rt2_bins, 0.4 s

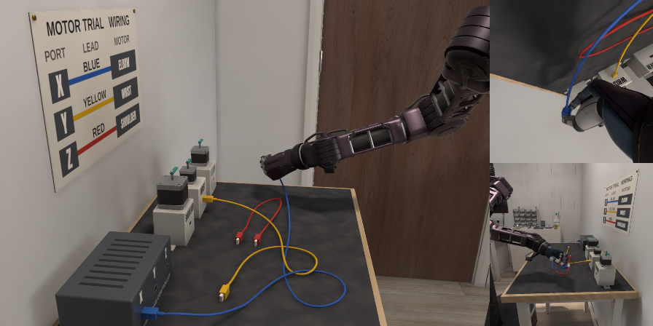R 128 -670 88, -14 -99 -4, 79 -9 -61, 0, tips 12 30 104, 13 48 105, 6 37 53, -8 35 49, -17 32 45. Base. Camera 794 264 497, -51 -79 -34, -84 54 1

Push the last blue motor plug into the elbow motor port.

0 151 116 125 118 170 168 253 128 128 128 128 128 128 128 128 128 128 128 128 128 128 128 128 128 128
